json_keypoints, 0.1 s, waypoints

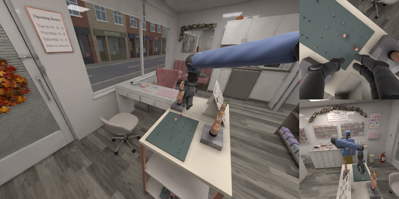R 890 -20 984, -1 1 -100, 96 29 -1, 21, tips 0 -22 176, 15 21 178, -15 22 178. Camera 143 28 1412, 83 30 -47, 34 -94 0
{"arm": {"points": [891.0, -20.8, 1103.9, 870.0, -25.8, 984.1, 909.6, -13.6, 983.8], "thumb": [0.0, -22.4, 176.1], "index": [15.2, 21.4, 178.3], "middle": [-15.2, 21.6, 178.5]}}

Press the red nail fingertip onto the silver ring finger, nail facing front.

{"arm": {"points": [904.7, -1.3, 1074.0, 884.5, -4.1, 953.9, 925.1, 2.6, 954.0], "thumb": [0.0, -22.6, 176.0], "index": [15.2, 21.7, 177.9], "middle": [-15.2, 21.8, 178.0]}}
